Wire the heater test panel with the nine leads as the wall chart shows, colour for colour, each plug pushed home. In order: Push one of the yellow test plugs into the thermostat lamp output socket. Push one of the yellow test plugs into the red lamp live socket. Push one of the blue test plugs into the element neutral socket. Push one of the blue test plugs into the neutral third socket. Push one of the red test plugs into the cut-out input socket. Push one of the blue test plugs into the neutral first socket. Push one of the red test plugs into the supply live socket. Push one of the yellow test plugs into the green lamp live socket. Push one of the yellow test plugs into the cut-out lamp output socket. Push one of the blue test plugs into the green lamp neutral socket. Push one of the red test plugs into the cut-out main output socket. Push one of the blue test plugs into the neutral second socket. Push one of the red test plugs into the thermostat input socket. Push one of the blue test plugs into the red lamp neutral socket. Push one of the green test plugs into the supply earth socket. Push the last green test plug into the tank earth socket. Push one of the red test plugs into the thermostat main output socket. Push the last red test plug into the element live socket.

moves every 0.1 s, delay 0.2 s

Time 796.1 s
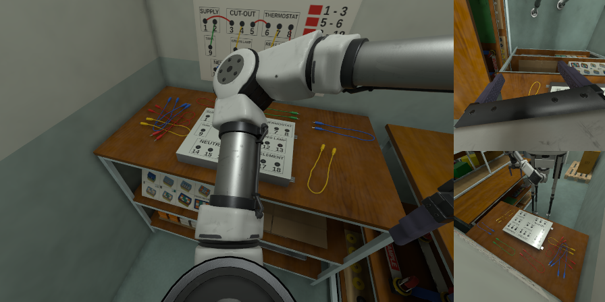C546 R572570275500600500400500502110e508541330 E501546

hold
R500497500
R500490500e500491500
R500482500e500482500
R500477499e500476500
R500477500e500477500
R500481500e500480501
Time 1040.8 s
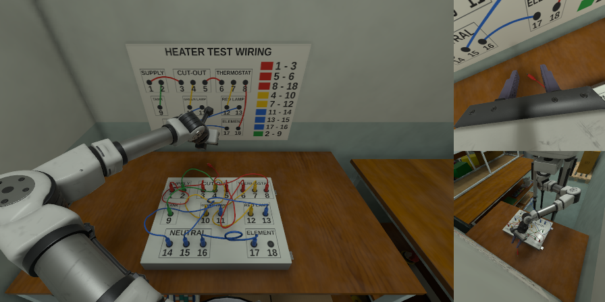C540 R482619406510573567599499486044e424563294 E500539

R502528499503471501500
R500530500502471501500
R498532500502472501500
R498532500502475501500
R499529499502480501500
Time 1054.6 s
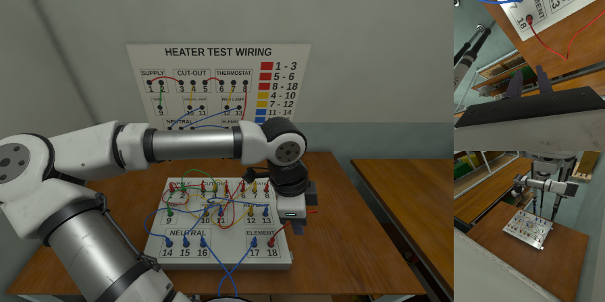C540 R540604308532594490526501596029e432551299 E500539

hold
hold
hold
hold
hold
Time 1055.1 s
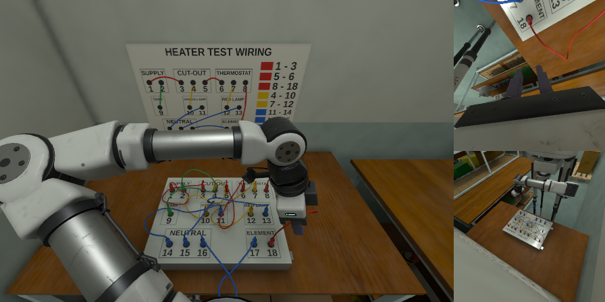C540 R540604308532594490526501596029e432551299 E500539

done
